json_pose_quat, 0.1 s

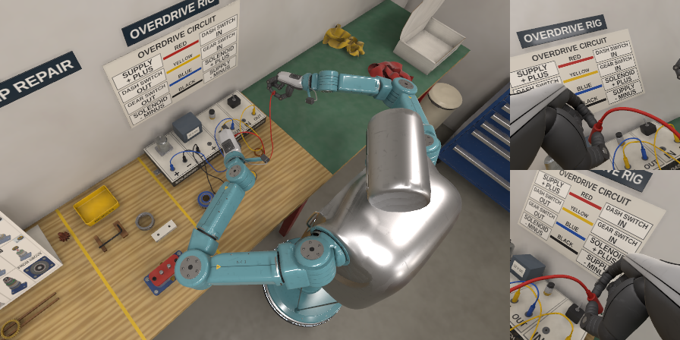R 591 -161 238, 33 36 -87, 89 18 41, 1, tips 18 35 106, 20 57 108, 7 45 62. L 530 95 252, 41 -51 -75, -87 0 -48, 2, tips 17 -34 106, 18 -58 108, 7 -45 63. Base. Camera 75 499 1141, 30 -37 -88, -68 -73 8
{"right": {"position": [0.591, -0.161, 0.238], "rotation": [0.021, 0.590, 0.766, 0.252], "gripper": 0.001, "thumb": [0.018, 0.035, 0.106], "index": [0.020, 0.057, 0.108], "middle": [0.007, 0.045, 0.062]}, "left": {"position": [0.530, 0.095, 0.252], "rotation": [0.012, 0.611, -0.709, 0.352], "gripper": 0.002, "thumb": [0.017, -0.034, 0.106], "index": [0.018, -0.058, 0.108], "middle": [0.007, -0.045, 0.063]}, "base": [0.000, 0.000, 0.000]}

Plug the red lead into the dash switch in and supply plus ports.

{"right": {"position": [0.613, -0.147, 0.223], "rotation": [0.014, 0.646, 0.708, 0.284], "gripper": 0.000, "thumb": [0.019, 0.048, 0.099], "index": [0.021, 0.043, 0.099]}, "left": {"position": [0.538, 0.101, 0.241], "rotation": [0.023, 0.645, -0.663, 0.379], "gripper": 0.000, "thumb": [0.017, -0.040, 0.103], "index": [0.019, -0.052, 0.104]}}
